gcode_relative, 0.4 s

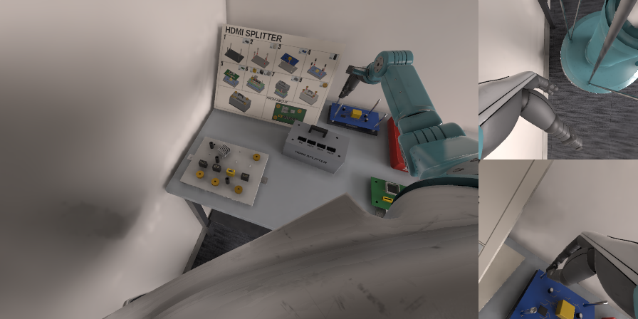R 489 -662 942, 14 10 -99, 71 -71 2, 2, tips 16 34 125, 16 58 126, 6 44 66. L -22 257 596, -71 0 -70, -70 3 71, 96, tips 15 12 123, 21 -106 124, 4 -106 125. Base. Head -26 57. Camera 106 -30 1430, 49 -23 -84, -43 -90 0

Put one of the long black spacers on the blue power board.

T1 G91 G1 X0.2 Y0.1 Z-32.8 A0.0 B0.0 C0.0 S0.0
